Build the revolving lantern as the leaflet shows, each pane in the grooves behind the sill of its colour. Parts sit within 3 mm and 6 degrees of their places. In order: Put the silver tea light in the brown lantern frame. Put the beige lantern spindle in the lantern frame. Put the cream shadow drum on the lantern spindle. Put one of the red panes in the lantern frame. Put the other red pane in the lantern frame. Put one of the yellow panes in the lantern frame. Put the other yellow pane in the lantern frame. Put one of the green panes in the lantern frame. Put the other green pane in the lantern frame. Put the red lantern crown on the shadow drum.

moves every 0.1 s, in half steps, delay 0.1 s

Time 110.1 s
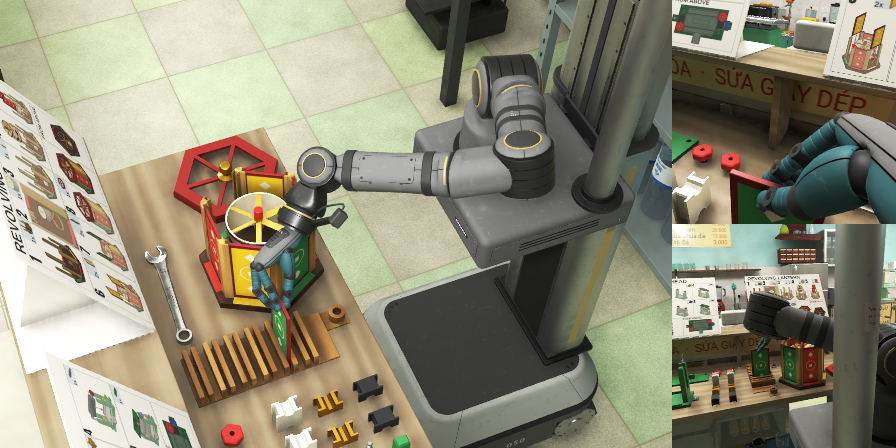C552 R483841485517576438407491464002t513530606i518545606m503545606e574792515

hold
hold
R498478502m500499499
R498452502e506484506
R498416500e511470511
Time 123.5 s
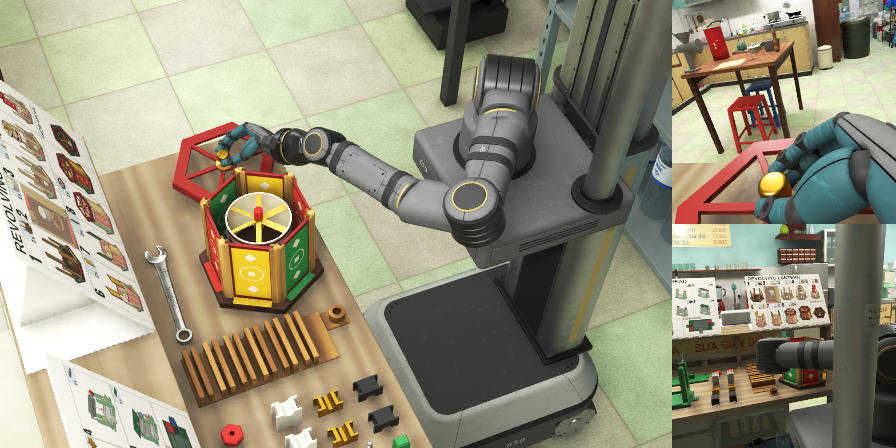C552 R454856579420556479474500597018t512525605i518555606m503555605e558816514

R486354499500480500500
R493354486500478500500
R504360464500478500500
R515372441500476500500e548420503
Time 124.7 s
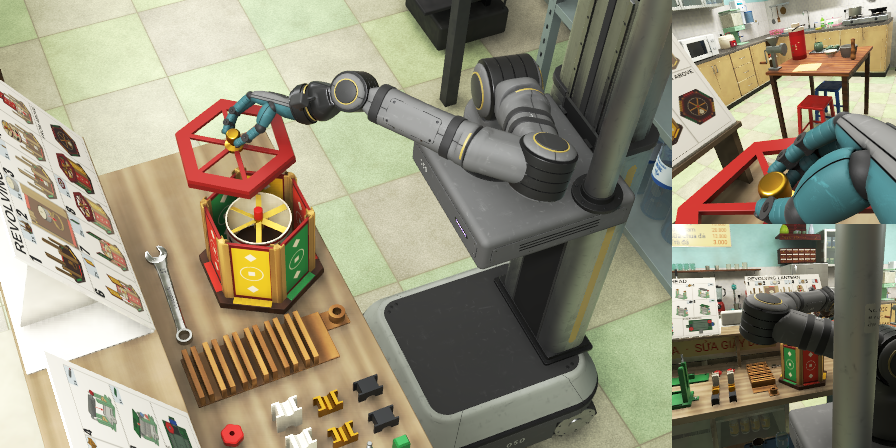C552 R466815544434557451441499580018t512525605i518555606m503555605e587795515

R541542414500480498500
R527544444500486498500t503512496e538530502
R513534473e516524499
hold
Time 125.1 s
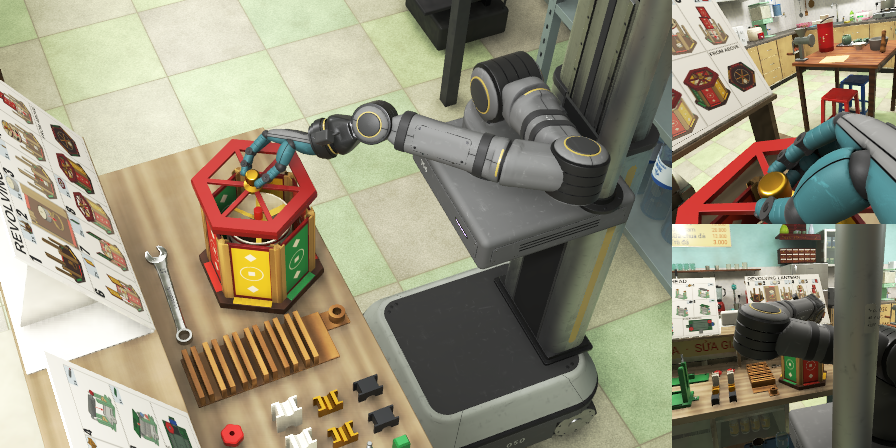C552 R473822530440558445432500574018t512525605i518555606m503555605e595799516

hold
hold
hold
hold
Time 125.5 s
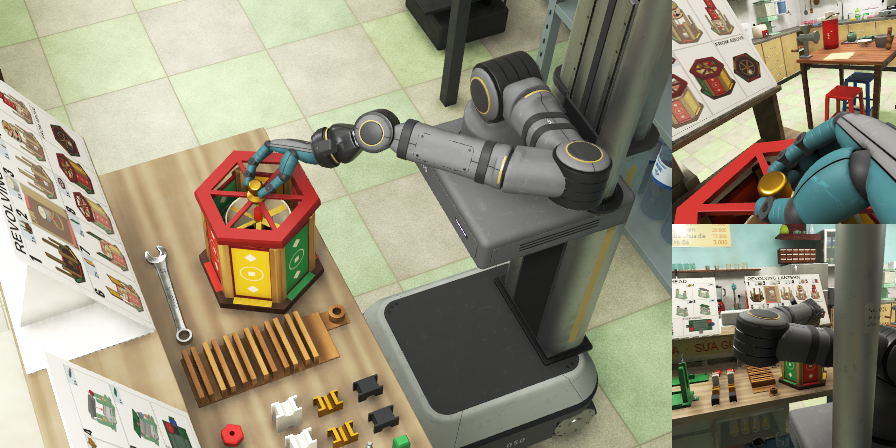C552 R473823529440558444432500573018t512525604i518555606m503555605e595799516

R500502500496500502500
R500504500492502504500
R500506500490504507500
R500506500490504507500
R500510500492504504500
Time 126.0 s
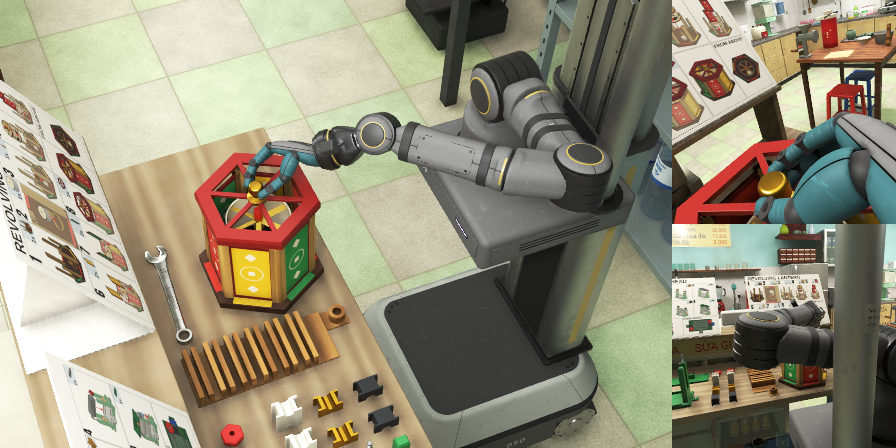C552 R473824529438554443433501574018t512525604i518555606m503555605e596801516

R500516500
R498518500
R498520502
R498520502
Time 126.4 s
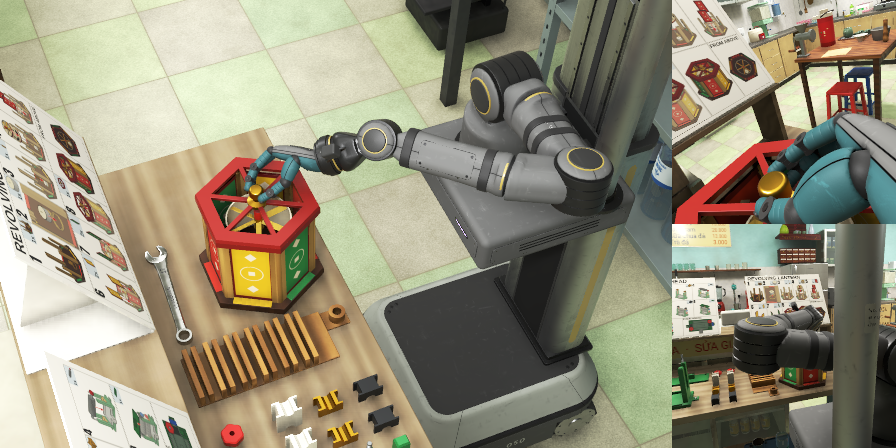C552 R473827529437552442434502575018t512525604i518555606m503555605e597803515

R498516502
R500512502
hold
hold
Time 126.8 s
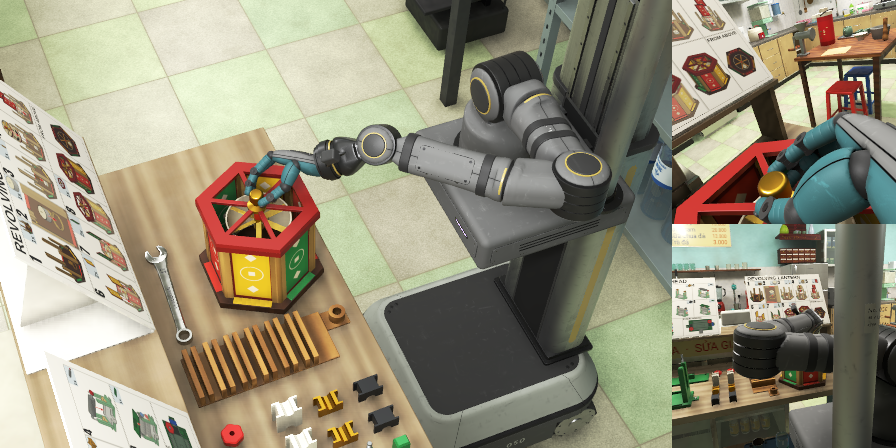C552 R473829529437552442434502575018t513525604i518555606m503555605e597805515

hold
Rt502508498i500492498m501498500
Rt500503499i500497499m500499500
Rt500499500i500501500m500501500
Rt500499500m500502500
Rt500498500i499502500m500503500
Rt500498500i500502500m500503500
Rt500494500i500507500m500506500
Rt500493500m500506500
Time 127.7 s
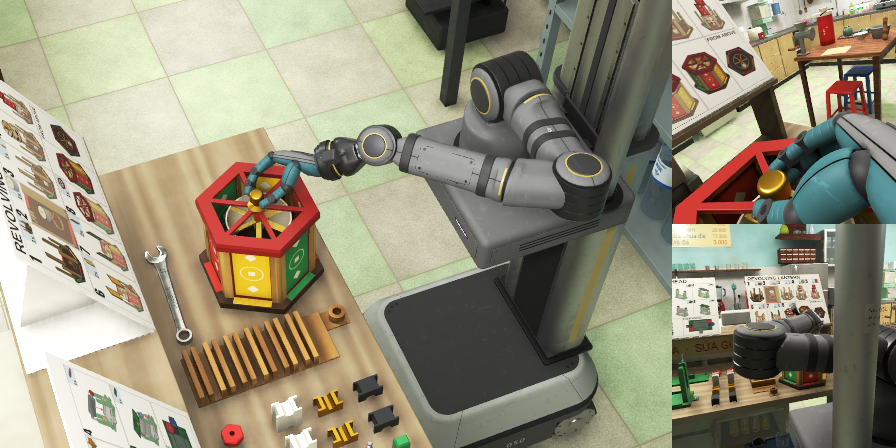C552 R474829529437552442434502575024t513522604i518558606m503558605e597805515

Rm500504500
Rt500496500i500502499
hold
hold
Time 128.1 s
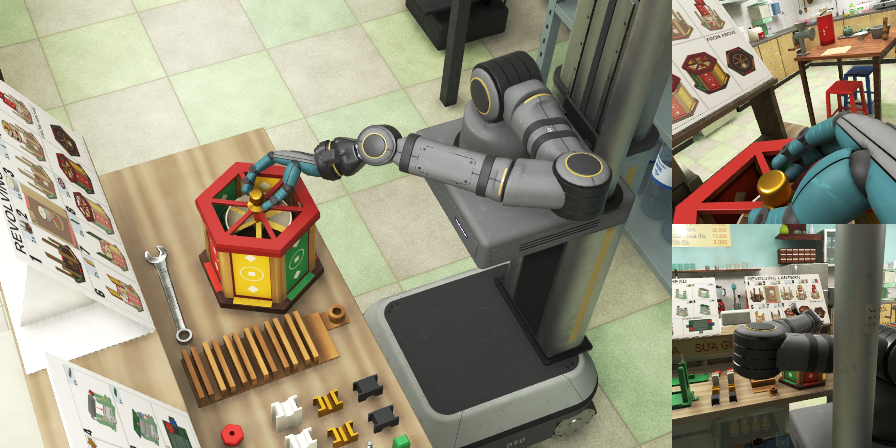C552 R474829529437552442434502575036t513515604i518564605m503563605e597805515

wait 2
R507480510t500494500i500505500m500506500
R517458517t500489500i500511500m500512500
R532426530t500488500i500512500m500513500
R542404542t500491500
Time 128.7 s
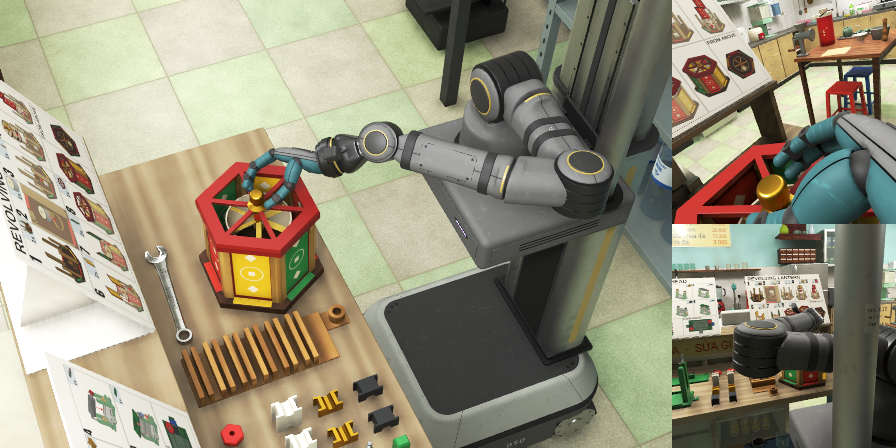C552 R475825530437552442433502575050t512509605i518571605m503571605e599801516

R549390547e542450530
R549390549
R543406544
R532426534
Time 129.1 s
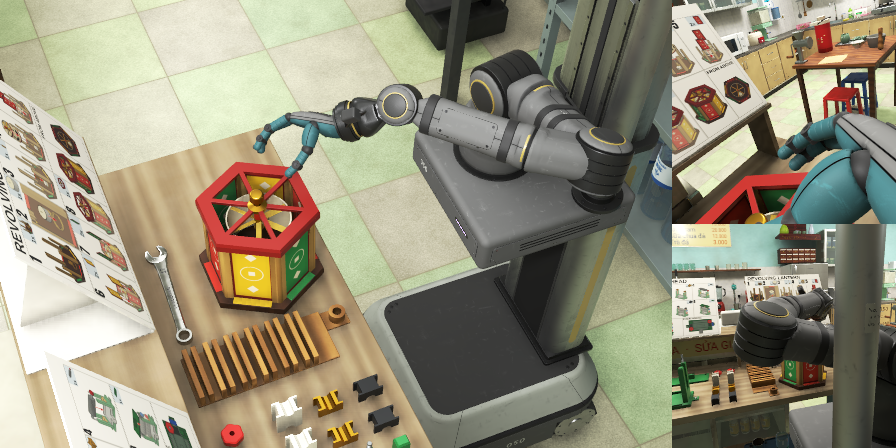C552 R483809537437552442433502575062t512502604i518577605m503577605e605794521

R519454523
hold
hold
hold
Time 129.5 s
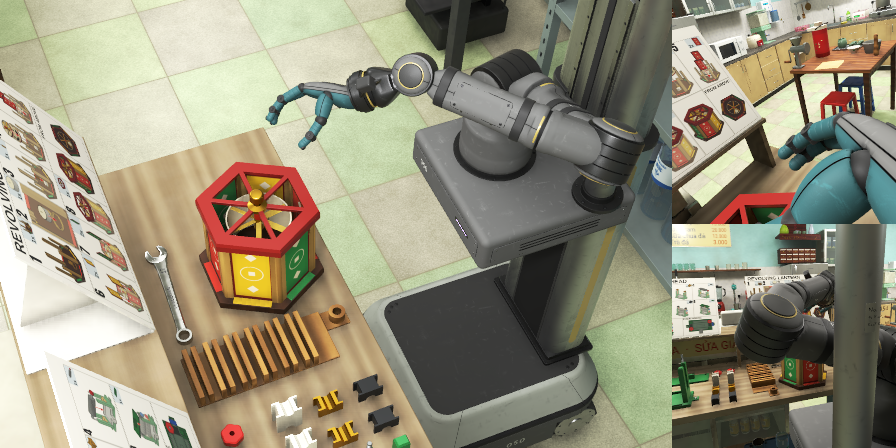C552 R486801540437552442433502575062t512502604i518577605m503577605e606793522

hold
hold
hold
hold
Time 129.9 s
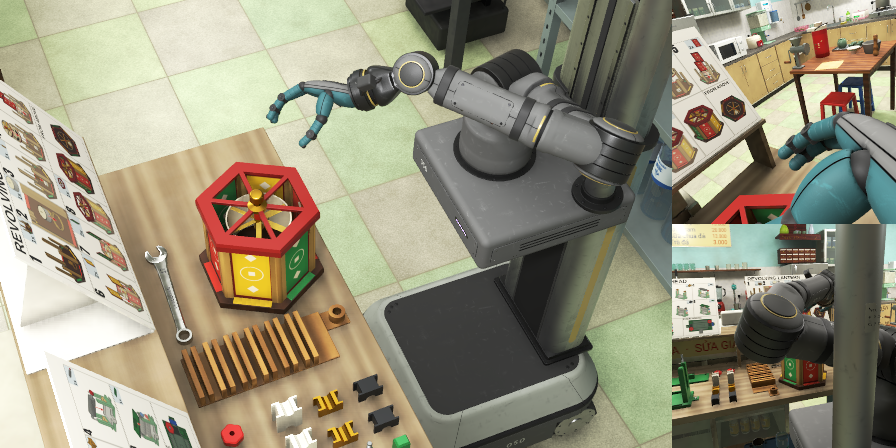C552 R486801540437552442433502575062t512502604i518577605m503577605e606793522

hold
hold
hold
hold
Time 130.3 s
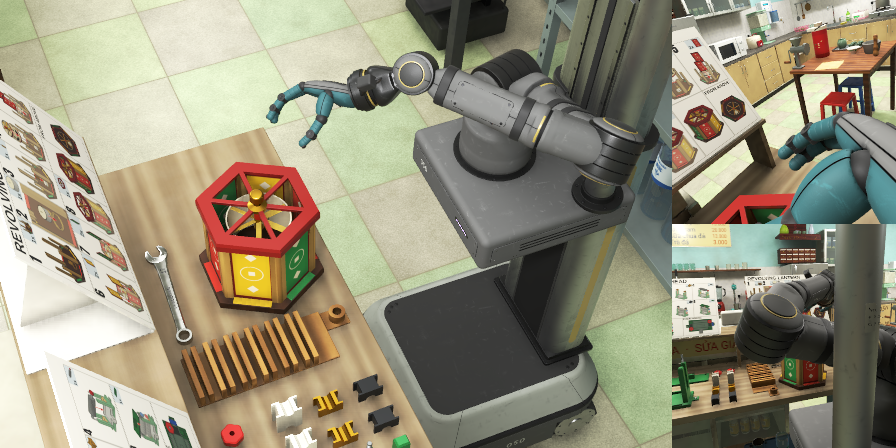C552 R486801540437552442433502575062t512502604i518577605m503577605e606793522

done
